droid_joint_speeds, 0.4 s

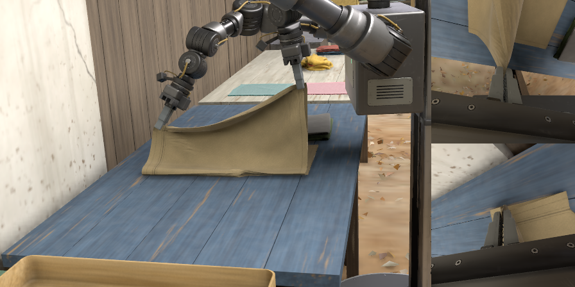R joints 102 -1 -111 69 -49 -7 -2, 702 51 128, 52 28 -81, -15 -90 -40, 4. L joints 126 21 -88 141 -59 36 34, 278 99 244, -16 -8 -98, -14 -99 10, 3. Torso joints 641. Base. Camera 296 1840 580, 13 -95 -27, -99 -11 -7

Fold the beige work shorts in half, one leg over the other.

[-0.11, 0.22, 0.00, 0.22, 0.17, -0.14, -0.03, 1.00, -0.20, -0.60, -0.10, -0.16, -0.02, -0.38, 0.26, 0.95, 0.000, 0.000, 0.000, 0.000]
